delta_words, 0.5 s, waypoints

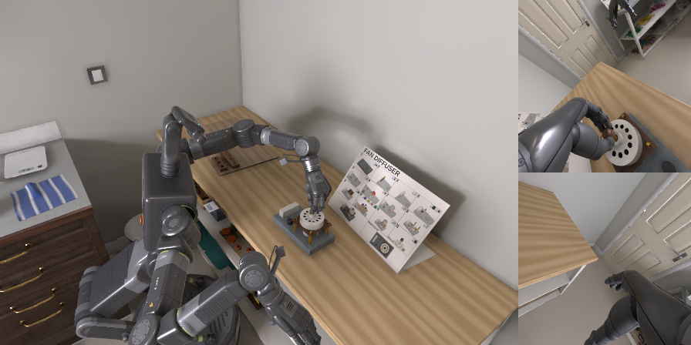R 81 851 477, 0 100 0, 87 0 -49, 96, tips 15 -12 123, 21 106 124, 4 106 125, -13 107 122, -28 104 102. L 192 863 967, 0 100 0, -37 0 93, 13, tips 15 -32 124, 24 -59 125, 6 -62 126, -10 -42 56, -22 -42 51. Base. Camera 1033, -1 59 81, 100 1 0

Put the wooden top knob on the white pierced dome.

R tipaway 0t500500500 L left 2 down 5 away 3 tipaway 0 close 13t502483494i498508497m500508497r500500500l501501501 B500500500
